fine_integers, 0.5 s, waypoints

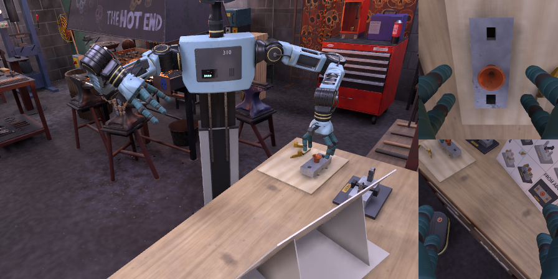R 549 -209 388, 7 73 -68, 100 -2 9, 112, tips 19 -66 131, 19 66 131, -19 66 131, -19 -66 131. L 369 366 102, 1 0 -100, -76 -65 -1, 77, tips 19 47 131, 19 -46 131, -19 -47 131, -19 47 131. Base. Camera 1398 -96 705, -89 3 -45, 6 100 -5
54899,-20939,38828,-17501,-17765,-8508,11170,1858,-6584,13116,1857,6569,13122,-1857,6569,13122,-1857,-6568,13122,36949,36591,10180,-28464,13186,-181,7744,1856,4726,13096,1857,-4638,13134,-1857,-4692,13141,-1857,4653,13127,0,0,0

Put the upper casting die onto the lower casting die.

54919,-20920,38828,-17499,-17768,-8523,11170,1858,-6583,13117,1857,6567,13123,-1857,6567,13123,-1857,-6567,13123,36387,36360,4355,-28565,12994,43,7773,1856,4702,13133,1857,-4658,13129,-1857,-4703,13133,-1857,4660,13120,-7,-3,-1
